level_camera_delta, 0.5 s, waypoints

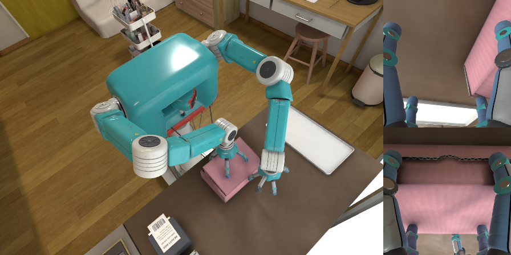R 26 887 417, 4 100 -6, 99 -5 -9, 126, tips 0 -72 123, 69 0 125, 0 74 122, -74 0 123. L 182 910 352, 10 98 16, -98 12 -13, 126, tips 0 75 123, 73 0 123, 0 -73 123, -72 0 123. Base. Camera 1739, -12 82 55, 99 14 0

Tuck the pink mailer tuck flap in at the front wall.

R497508503512500511500t500499500i503500499m500497501r502500500 L499507499497501500500t500502498i500500500m500500500r518500506
